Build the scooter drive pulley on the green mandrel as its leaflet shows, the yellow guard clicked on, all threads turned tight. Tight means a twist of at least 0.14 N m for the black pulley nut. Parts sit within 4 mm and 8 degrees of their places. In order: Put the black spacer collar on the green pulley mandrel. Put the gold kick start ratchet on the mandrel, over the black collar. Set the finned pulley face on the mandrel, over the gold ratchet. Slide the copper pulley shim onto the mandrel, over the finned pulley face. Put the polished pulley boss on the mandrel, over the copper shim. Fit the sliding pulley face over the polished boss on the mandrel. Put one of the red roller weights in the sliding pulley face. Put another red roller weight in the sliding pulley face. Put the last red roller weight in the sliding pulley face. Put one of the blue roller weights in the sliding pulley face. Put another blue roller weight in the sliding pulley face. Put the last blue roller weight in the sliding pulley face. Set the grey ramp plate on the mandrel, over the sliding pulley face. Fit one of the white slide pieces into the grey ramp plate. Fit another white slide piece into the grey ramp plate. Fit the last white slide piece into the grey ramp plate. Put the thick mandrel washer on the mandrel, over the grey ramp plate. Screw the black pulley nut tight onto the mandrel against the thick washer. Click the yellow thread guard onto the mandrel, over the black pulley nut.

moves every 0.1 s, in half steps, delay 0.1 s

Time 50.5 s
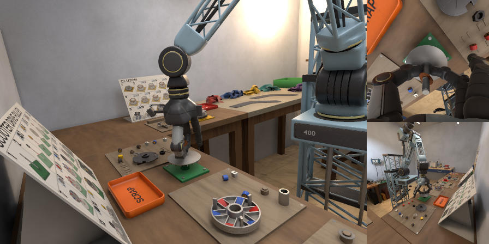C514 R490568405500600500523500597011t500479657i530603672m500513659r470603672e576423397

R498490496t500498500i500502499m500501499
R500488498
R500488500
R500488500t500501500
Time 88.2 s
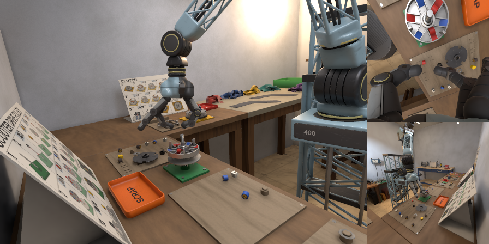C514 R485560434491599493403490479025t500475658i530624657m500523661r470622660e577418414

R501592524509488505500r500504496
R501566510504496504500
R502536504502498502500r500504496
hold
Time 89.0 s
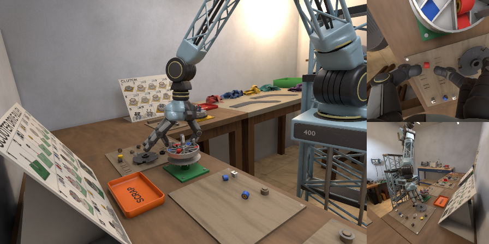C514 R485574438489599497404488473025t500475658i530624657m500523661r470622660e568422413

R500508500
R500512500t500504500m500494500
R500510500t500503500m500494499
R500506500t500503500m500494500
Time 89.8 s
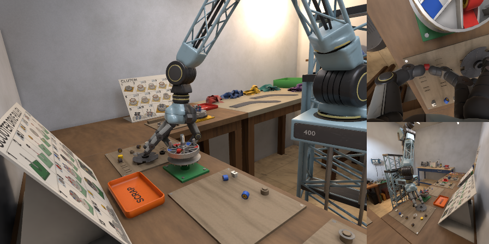C514 R485577438489599497404489473005t500482659i530624657m500511661r470621660e566423413

Rt500502497i500497503m500495496r500502498
Ri500495505m500495496r500499501
Rt500504498i500493506m500493497r500497503
Rt500505498i500492506m500493496r500495504
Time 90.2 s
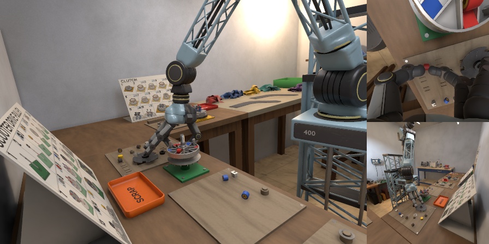C514 R485577438489599497404489473006t500482658i530620661m500511660r470619662e566423413

R500496500i500492506m500492496r500494504
R500474500t500506497i500492506m500491495r500494505
R502446498500496500500i500492505r500493505
R503414492498490498500i500492505r500492505
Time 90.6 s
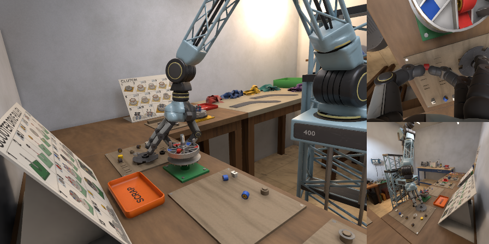C514 R485571437489599496405488472005t500482658i530610668m500511660r470612668e570421414

R504394485494480497500i500492505r500494504e568464516
R507382473491464495500i500492505r500495503
R512384460487448493500i500493504r500495503
R514400450485432490500r500497502
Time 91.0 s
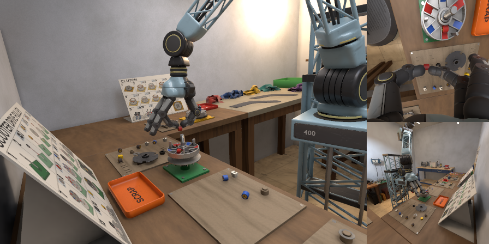C514 R487548432493599489414488450005t500482658i530601674m500511660r470604672e584414419

R516422444484424486500
R515446436486420481500
R513466436488420481500i500498501
R513488436490420479500
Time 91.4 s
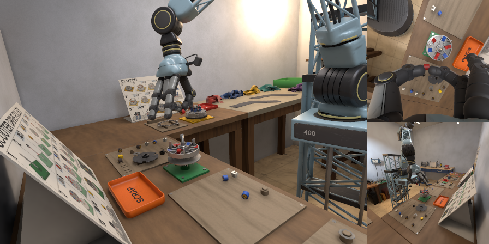C514 R491535419513597481453489412005t500482658i530599675m500511660r470603673e583414421

R515508436491420477500r500501499
R513540436493424477500
R512570442498434480500e428542454
R508590465499460488500i500499500r500498501e439540459
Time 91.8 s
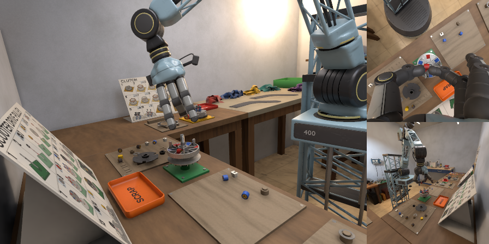C514 R494542407535593491503489401005t500482658i530597676m500511660r470604673e570421414

R504592485
R502572502500498500500i500499500r500497502
R500548502i500498501r500497501
R500522500
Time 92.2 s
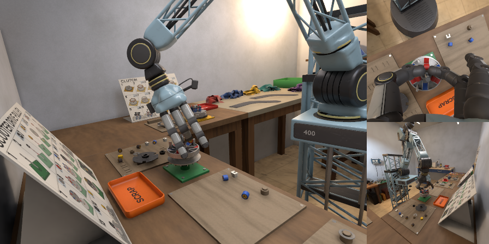C514 R495558405538592494510489401005t500482658i530596676m500511660r470601674e562427410

hold
R500500500r500497501
Rr500496502
hold
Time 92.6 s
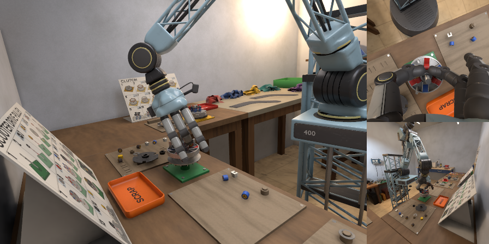C514 R495559405538592494510489401005t500482658i530595677m500511660r470597675e562427410

R500502500
R500504498
R500508498
R500510500
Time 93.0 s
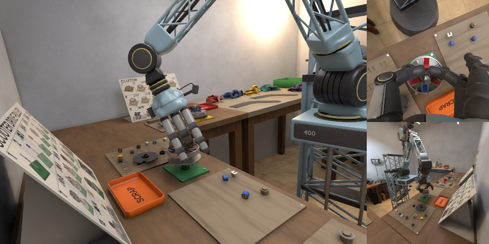C514 R495559405538592494510489401005t500482658i530594677m500511660r470595676e562427410

R502510500
R502508500
hold
hold
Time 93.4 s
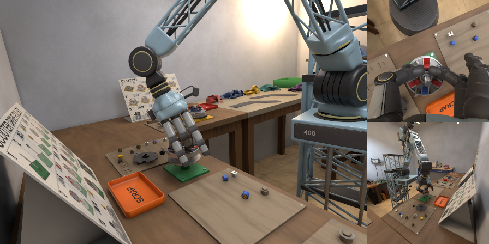C514 R495561405538592494510489401005t500482658i530594677m500511660r470595676e561428409

hold
Rt500503499m500495498
Rt500500499m500499500
R500498500t500499500m500501500
R500494500
R500482500t500498500m500502500
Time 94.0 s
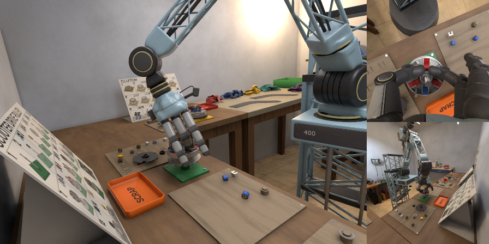C514 R495561405538592494510489401006t500482658i530594677m500511661r470595676e561427409

R500464500t500496500i500511494m500506500r500511494
R500438500t500494500i500517491m500509500r500517491
R505424493500504502500t500493500i500523486m500510500r500517490
R528440463501518510500t500495500r500515489
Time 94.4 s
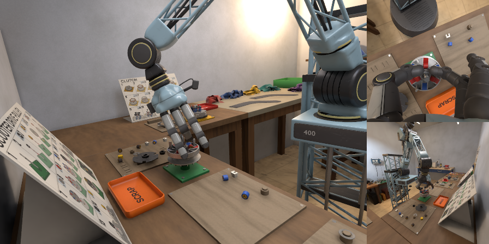C514 R495554405538592494510489401014t500478658i530603672m500516661r470604672e565425411

R554472427504530518500t500498500i500511491r500511491
R568504406508536521500i500507493r500511491
R568526404508538521500t500501500i500506495
R566540408508538521500m500500499
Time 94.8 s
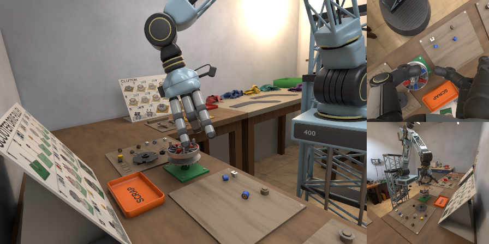C514 R506547390523597491489493401025t500474658i530621659m500523661r470622659e585415411

R566546410510538521500
R563554412512534521500r500501499
R557564419512532519500
R549572432510526513500e514510442
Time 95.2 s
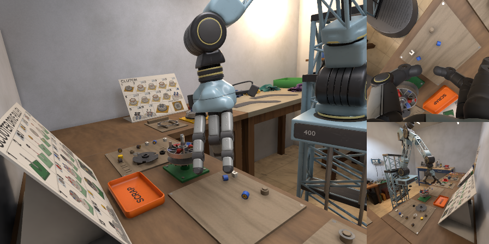C514 R519558371507600495464498407024t500475658i530624657m500523660r470624657e595413405

R536572448507520509500
R521562469505512507500
R511546487
R504524498
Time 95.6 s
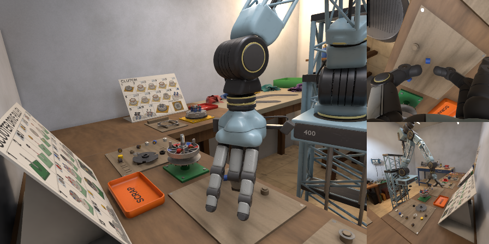C514 R525572361500600500452500412024t500475658i530624657m500523660r470624657e594417394

hold
hold
hold
R500504500500502500500t500502500m500499500
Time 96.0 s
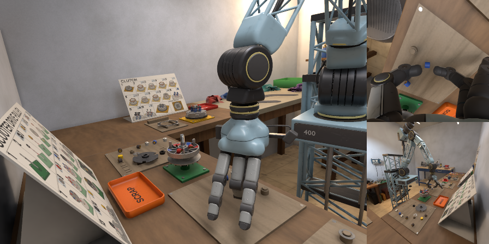C514 R525574361500600500452500412024t500475658i530624657m500523660r470624657e593417394

R500508500t500505500m500495500
R500510500500502500500
R500510500t500504500m500495500
R500506500t500503500m500495500
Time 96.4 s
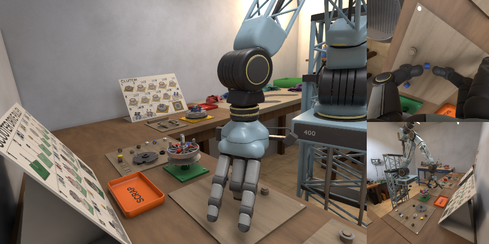C514 R525576361500600500451500413016t500479658i530624657m500518660r470624657e592418393

R500504500t500503500m500495500
Rt500503500m500495500
Rt500504500m500495500
Rt500504500m500495500
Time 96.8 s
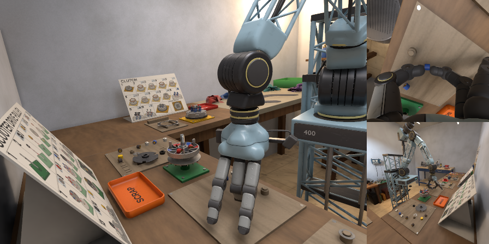C514 R525577361500600500451500413008t500482658i530624657m500513660r470624657e592418393

Rt500504500m500495500
Rt500501499m500498499r500499501
Rt500502497i500497502m500495496r500496504
Rt500504496i500493506m500492494r500493506
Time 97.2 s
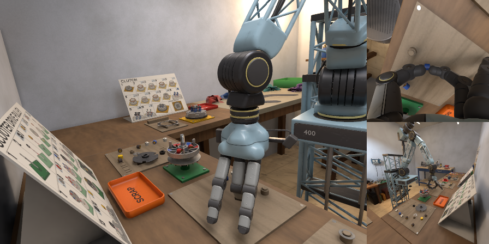C514 R525577361500600500451500413005t500483659i530624657m500512661r470624657e592418393

R500498500i500490508m500492495r500493506
R498480502t500506497i500492506m500492496r500492506
R493460507500502498500i500494504r500492506
R482438522497508494500r500492506
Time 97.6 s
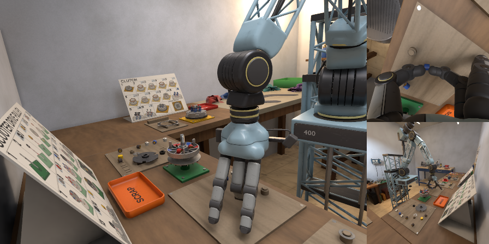C514 R525575361500600500451500413005t500482658i530611668m500511660r470617663e592418393

R468426538495512493500i500501500r500492505
R452420556493518489500r500492505
R441424569490522487500i500503498r500492505
R434432576488524485500i500499500r500492504
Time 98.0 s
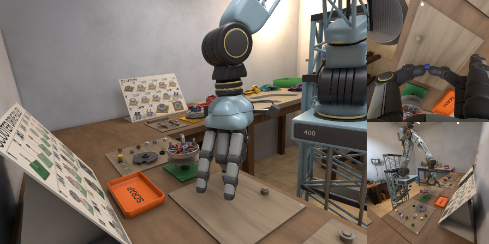C514 R518559370506600495442499418005t500483658i530608670m500511660r470606671e594413406

R431440582488526485500i500497502
R427450585488526483500
R425460587486528483500i500496502r500495502
R427482587484528486500i500499501e436522507
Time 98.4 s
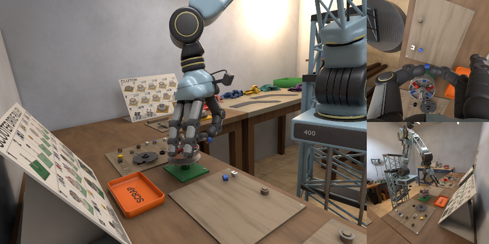C514 R503546387515598484428500430005t500483658i530606672m500511660r470599674e586415411

R437510580487524489500
R459548547491514493500i500499500
R484570518498506498500i500502498
R500564500
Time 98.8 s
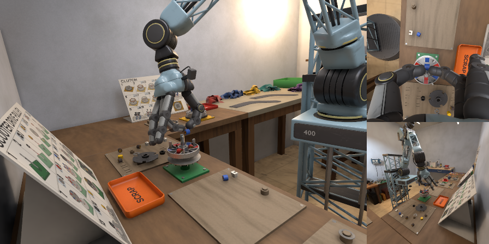C514 R492551400519595473419500441005t500483658i530603674m500511660r470595676e573420411

R504544498
R500520500
R500506500
hold
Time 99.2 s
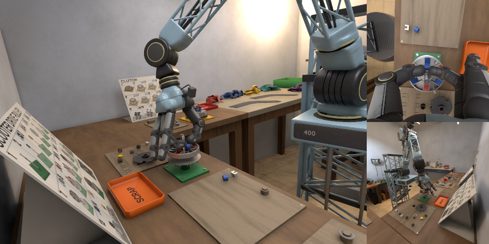C514 R492559400518595474419500442005t500483658i530601675m500511660r470595676e570422409

hold
R500502500
R500504498
R500506498
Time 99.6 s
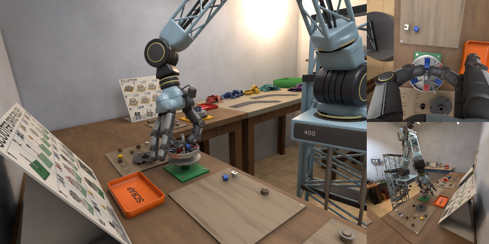C514 R492559400518595474419500442005t500483658i530601675m500511660r470595676e570422409

R500506500
R502506502
R502506500
hold
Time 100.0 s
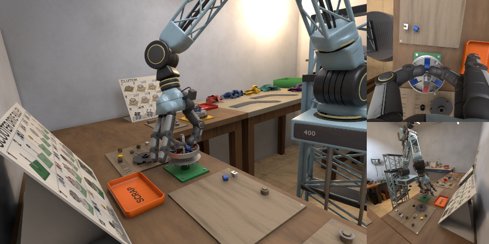C514 R492560400518595474419500442005t500483658i530601675m500512660r470595676e570422409

R500502500
hold
hold
hold
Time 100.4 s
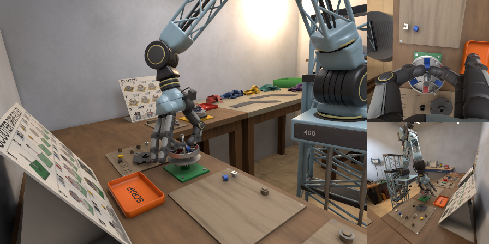C514 R492560400518595474419500442005t500483658i530601675m500512660r470595676e569422409

hold
Re497498512
Re496498521
Re497498523
Rt500505498i500506497m500492496
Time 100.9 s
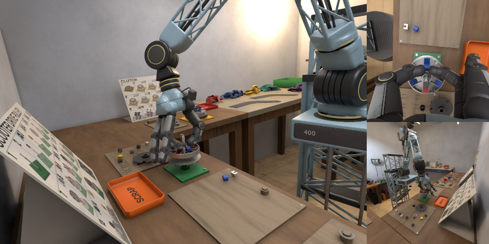C514 R492560400518595474419500442005t500483658i530601675m500512660r470595676e569422412

Rt500502499i500503498m500496498e498498514
R500500500498498500500t500499500i500499500m500500499
Ri500496502m500501500
R500498498500500500500i500495503
